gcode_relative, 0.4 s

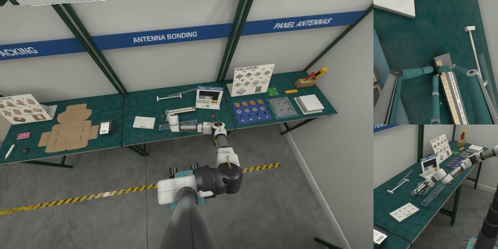R 681 73 31, 60 17 -78, 62 -72 32, 15, tips 0 -13 199, 12 7 199, -13 7 200. Base. Camera 39 -15 1161, 41 -6 -91, -16 -99 0

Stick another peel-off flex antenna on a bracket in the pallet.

G91 G1 X0.5 Y1.8 Z1.3 A-1.5 B6.1 C0.0 S14.8
